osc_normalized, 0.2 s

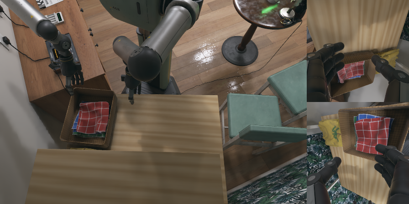R 462 -167 1057, 44 19 -88, -80 -37 -48, 69, tips 0 -44 145, 23 43 147, 0 42 147, -23 43 147. L 365 111 1012, 35 12 -93, 88 30 37, 55, tips 0 37 145, 23 -36 147, 0 -36 147, -23 -36 146. Base. Camera 702 418 2008, -33 -19 -93, -44 90 -3

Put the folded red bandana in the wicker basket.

done
